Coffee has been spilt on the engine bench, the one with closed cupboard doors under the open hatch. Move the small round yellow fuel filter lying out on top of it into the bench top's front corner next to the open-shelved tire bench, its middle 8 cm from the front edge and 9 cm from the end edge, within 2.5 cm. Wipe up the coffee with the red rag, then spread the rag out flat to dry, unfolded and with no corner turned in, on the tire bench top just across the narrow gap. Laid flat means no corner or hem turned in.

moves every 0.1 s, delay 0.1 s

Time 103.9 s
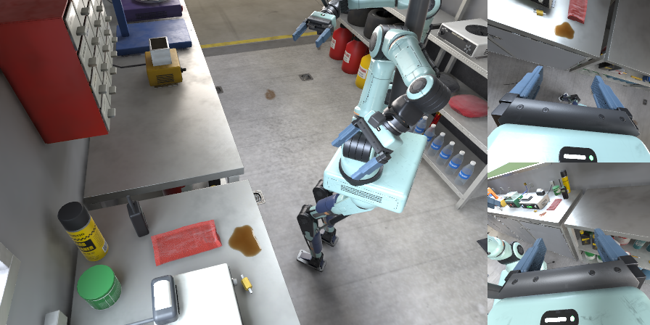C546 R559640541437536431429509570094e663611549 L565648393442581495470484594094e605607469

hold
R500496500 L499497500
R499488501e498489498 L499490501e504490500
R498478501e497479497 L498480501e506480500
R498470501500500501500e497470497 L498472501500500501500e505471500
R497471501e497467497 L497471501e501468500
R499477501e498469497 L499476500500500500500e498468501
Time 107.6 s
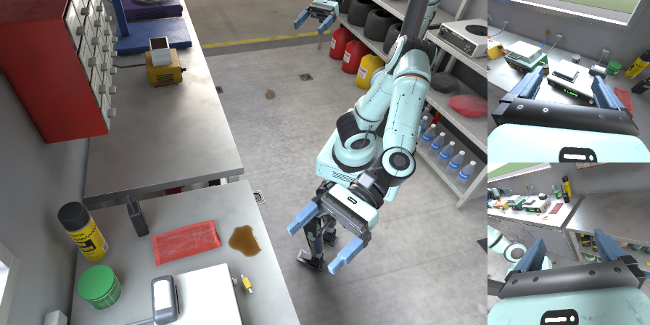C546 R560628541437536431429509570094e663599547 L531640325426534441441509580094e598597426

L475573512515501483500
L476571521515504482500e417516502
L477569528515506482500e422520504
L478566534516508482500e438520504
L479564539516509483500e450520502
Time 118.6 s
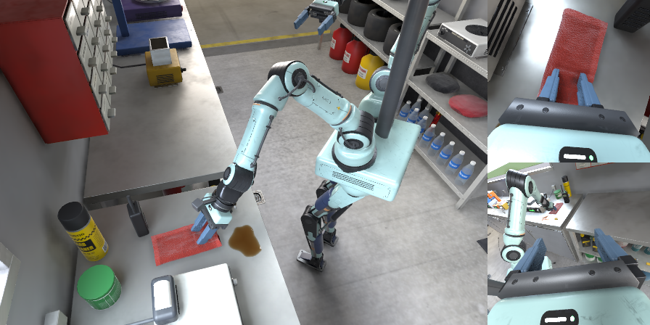C546 R560628541437536431429509570094e663598547 L468710377448582474455500590037e532621444

L500501500500500500490
L500501500500500500490
L500501500500500500490
L499501500500500500492
L499501500500500500492
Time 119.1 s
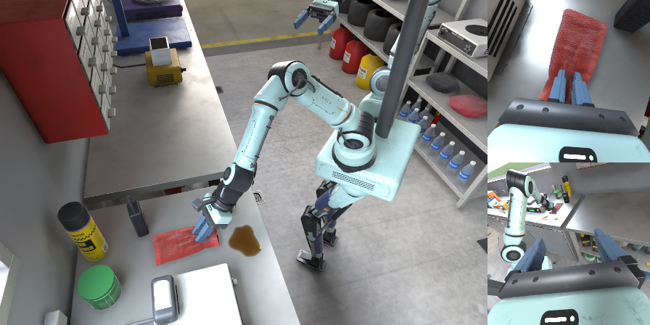C546 R559628541437536431429509570094e663598547 L468711377448582474455500590017e532621444

L499501500500500500497
hold
L500501500
hold
hold
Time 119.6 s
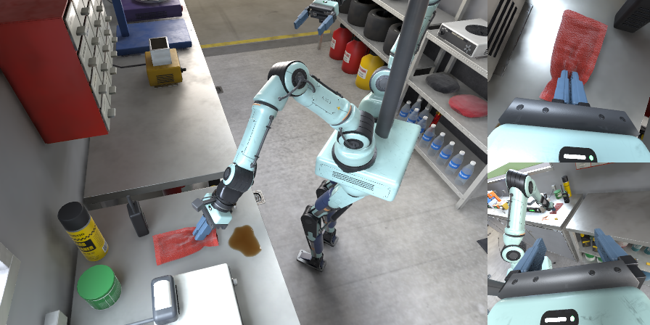C546 R560628541437536431429509570094e663598547 L468711377448582474455500590007e532621444

hold
L507491499e506493502
L517481499e515483502
L530469498500501500500e529471499
L541465498500503500500e542463493
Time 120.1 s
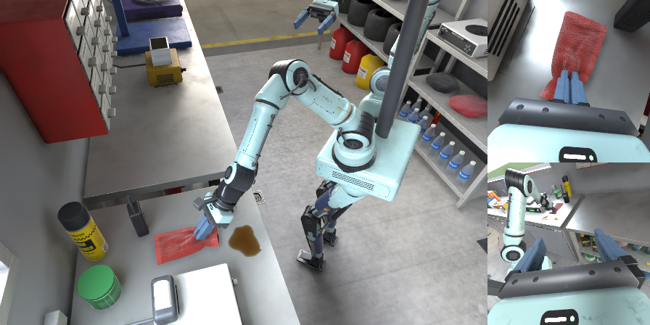C546 R559628541437536431429509570094e663598547 L470709377448582474456500590007e534619444

L552472499500507500500e553460482
L559483500500510500500e561463472
L558494502501512500500e563469466
L553501503501512499500e547480476
L547505503501512499500e531488486
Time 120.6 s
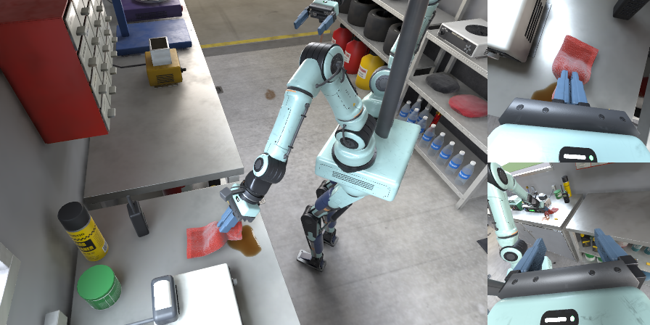C546 R559628541437536431429509570094e662598547 L491698376445581479465500594007e558603435

L542512502500511500500e528493482
L537519502500510500500e536497467
L525526501501507500500e554504443
L511529498e554513434
L497526490500502500500e536520441
